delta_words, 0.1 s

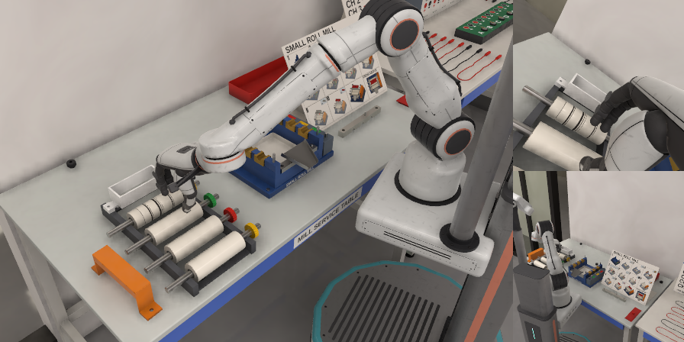R -198 853 959, -10 99 13, -66 -16 74, 53, tips 21 29 177, 33 104 178, 9 104 178, -14 57 94, -30 56 85. Base. Camera 1762, 0 63 78, 100 0 0

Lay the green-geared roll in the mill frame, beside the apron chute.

R left 16 down 13 near 14 ccw 3 tipleft 1 open 1t500500500r500500500l500500500 B500500500
